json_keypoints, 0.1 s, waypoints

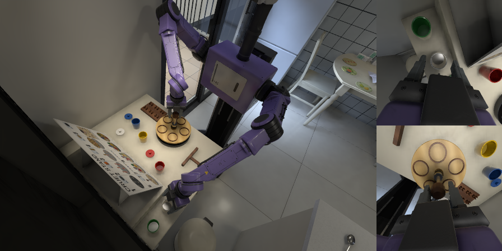R 414 -88 168, 0 0 -100, 77 -64 0, 45. L 718 208 82, 34 -16 -93, -42 -91 0, 65. Base. Camera 874 325 885, -51 -35 -79, -69 71 14
{"right": {"points": [414.7, -88.7, 288.2, 389.5, -67.4, 168.3, 439.4, -109.2, 168.0]}, "left": {"points": [677.0, 226.9, 193.3, 700.4, 169.2, 82.2, 735.9, 246.5, 82.1]}, "base": [0.0, 0.0, 0.000]}

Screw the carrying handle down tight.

{"right": {"points": [415.3, -88.4, 288.0, 405.4, -79.9, 168.0, 424.6, -96.0, 167.9]}, "left": {"points": [678.3, 226.7, 193.4, 700.2, 169.5, 81.8, 736.3, 246.5, 81.8]}}
